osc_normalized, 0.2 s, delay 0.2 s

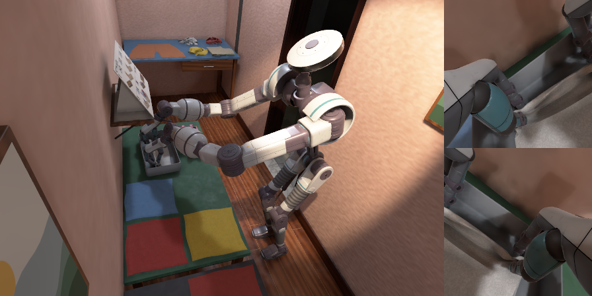R 841 -391 33, 1 2 -100, 99 14 1, 4, tips 21 41 153, 30 64 155, 6 66 153. L 831 -204 37, 1 0 -100, -100 4 -1, 2, tips 22 -39 153, 30 -62 155, 6 -61 153. Base. Camera 861 1038 1110, -27 -74 -62, -96 29 7

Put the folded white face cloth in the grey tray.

[0.000, 0.000, 0.000, 0.000, 0.000, 0.000, 0.40, 0.001, -0.012, -0.002, 0.000, 0.028, -0.008, 0.000, 0.025, -0.003, 0.001, 0.001, -0.002, 0.000, 0.000, 0.000, 0.41, -0.003, 0.012, -0.001, -0.002, -0.018, -0.007, 0.000, -0.042, -0.004, 0.000, 0.000, 0.000]
